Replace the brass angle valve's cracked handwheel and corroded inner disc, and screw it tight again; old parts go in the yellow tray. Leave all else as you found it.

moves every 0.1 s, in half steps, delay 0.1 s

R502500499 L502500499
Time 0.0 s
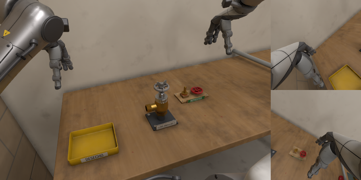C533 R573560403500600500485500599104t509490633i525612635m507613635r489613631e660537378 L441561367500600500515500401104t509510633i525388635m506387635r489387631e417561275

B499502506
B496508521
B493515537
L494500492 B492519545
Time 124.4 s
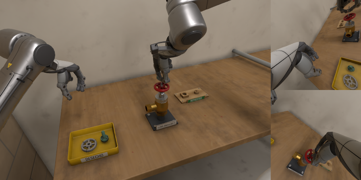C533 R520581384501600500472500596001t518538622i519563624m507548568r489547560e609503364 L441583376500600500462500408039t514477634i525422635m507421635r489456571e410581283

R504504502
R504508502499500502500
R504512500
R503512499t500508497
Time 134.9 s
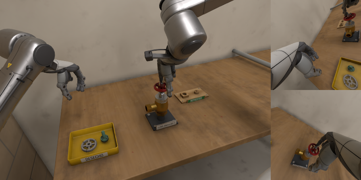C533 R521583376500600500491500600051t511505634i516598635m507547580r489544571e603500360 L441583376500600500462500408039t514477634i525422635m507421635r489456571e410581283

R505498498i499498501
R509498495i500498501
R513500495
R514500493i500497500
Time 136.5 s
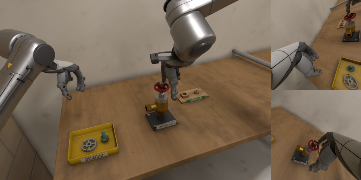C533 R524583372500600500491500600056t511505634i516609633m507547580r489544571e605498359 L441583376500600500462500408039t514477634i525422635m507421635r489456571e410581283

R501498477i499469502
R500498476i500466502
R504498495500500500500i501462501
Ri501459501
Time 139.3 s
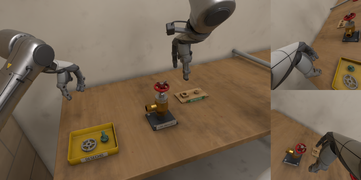C533 R536568378500600500490500599052t511503634i516596636m507547580r489544571e621496358 L441583376500600500462500408039t514477634i525422635m507421635r489456571e410581283

R608480523i500502500e612518488
R601482523e607524486
R584486517501498498500e588522484
R564490513
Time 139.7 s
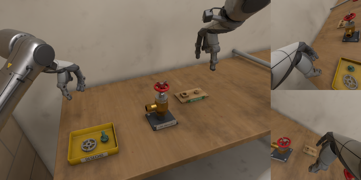C533 R557564383499600500489500599054t511503634i516599635m507547580r489544571e644500355 L441583376500600500462500408039t514477634i525422635m507421635r489456571e410581283

R535494504
hold
R501500498
hold
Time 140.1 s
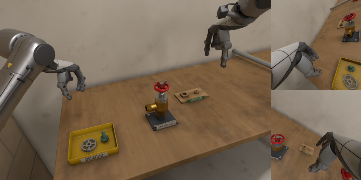C533 R563563384500600500488500599054t511503634i516599635m507547580r489544571e653502353 L441583376500600500462500408039t514477634i525422635m507421635r489456571e410581283

hold
hold
hold
hold
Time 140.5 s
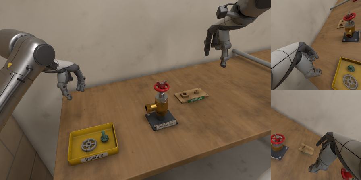C533 R563563384500600500489500599054t511503634i516599635m507547580r489544571e653502353 L441583376500600500462500408039t514477634i525422635m507421635r489456571e410581283

hold
hold
hold
hold
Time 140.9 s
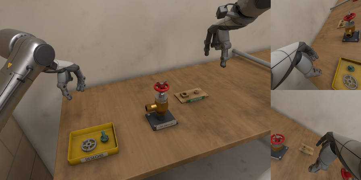C533 R563563384500600500489500599054t511503634i516599635m507547580r489544571e653502353 L441583376500600500462500408039t514477634i525422635m507421635r489456571e410581283

done
